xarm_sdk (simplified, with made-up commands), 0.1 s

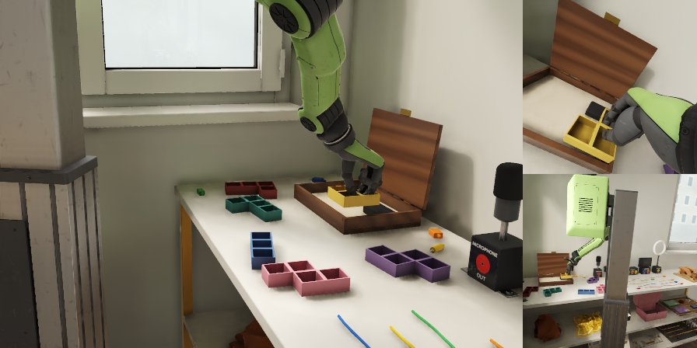R 261 -566 825, 15 2 -99, 36 -93 4, 2, tips 15 38 124, 24 54 125, 7 55 125, -10 43 56. Base. Camera -855 -463 1154, 96 9 -25, 10 -100 2
arm.set_servo_cartesian([260.6, -566.5, 825.2, 177.7, -8.4, 21.4])
arm.set_gripper_position(14)
arm.move_thumb(15.3, 38.0, 124.3)
arm.move_index(24.0, 54.3, 125.4)
arm.move_middle(6.7, 54.7, 125.0)
arm.move_ring(-10.1, 42.9, 55.9)
base.move(0.0, 0.0, 0.0)

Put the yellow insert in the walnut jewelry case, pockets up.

arm.set_servo_cartesian([258.9, -570.6, 815.0, 177.7, -8.4, 22.4])
arm.set_gripper_position(0)
arm.move_thumb(17.0, 51.4, 119.8)
arm.move_index(21.7, 47.2, 122.7)
arm.move_middle(5.8, 47.0, 121.1)
arm.move_ring(-10.1, 43.2, 55.9)
